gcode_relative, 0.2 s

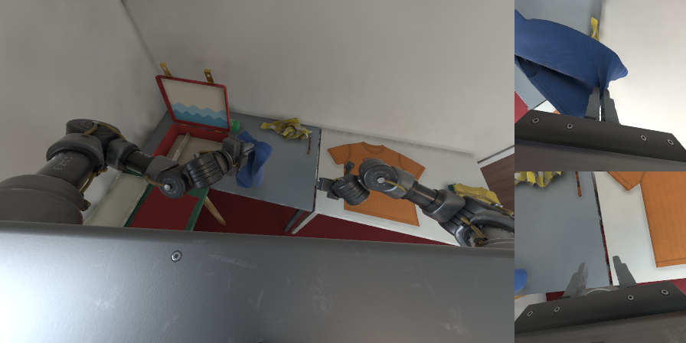R 431 -267 140, 47 1 -88, -14 -99 -8, 46. L 473 49 324, 74 -48 -48, 46 -17 87, 5. Base. Head 3 61. Camera 116 4 804, 48 3 -88, 5 -100 0

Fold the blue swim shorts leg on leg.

T2 G91 G1 X4.4 Y-1.7 Z-8.3 A1.0 B0.8 C0.3 S0.0
